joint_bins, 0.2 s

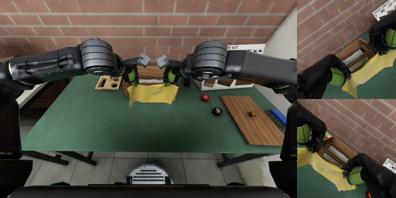R joints 98 44 -78 128 -117 84 -100, 443 -81 240, 12 15 -98, 98 12 13, 0, tips 16 44 122, 20 58 125, 4 56 125, -13 52 122, -28 54 109. L joints 98 39 -78 126 62 -85 83, 447 57 243, 12 -16 -98, -98 11 -14, 0, tips 15 -39 124, 21 -50 126, 4 -47 125, -13 -47 122, -28 -49 109. Torso joints 363. Base. Head 0 49. Camera 101 0 529, 66 0 -75, 0 -100 0

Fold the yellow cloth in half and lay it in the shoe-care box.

128 128 128 128 128 128 128 0 128 128 128 128 128 128 128 128 128 128 128 128 128 128 128 128 128 128 128 128 128 128 0 128 128 128 128 128 128 128 128 128 128 128 128 128 128 128 128 128 128 128 128 128
